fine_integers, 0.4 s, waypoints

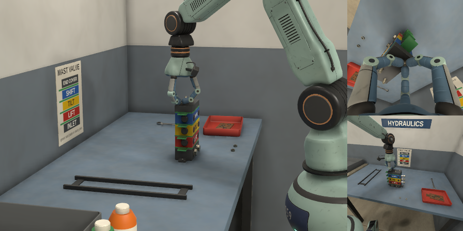R 279 -358 180, 0 0 -100, 98 -19 0, 8, tips 0 -12 131, 10 6 132, -11 6 132. Base. Camera 583 1232 505, -17 -96 -22, -98 17 0
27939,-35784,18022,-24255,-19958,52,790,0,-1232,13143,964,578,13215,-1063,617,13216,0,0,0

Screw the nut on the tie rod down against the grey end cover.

27895,-35763,17989,-30662,-6789,55,0,0,-1075,13074,581,390,12920,-567,308,12915,-22,22,-1
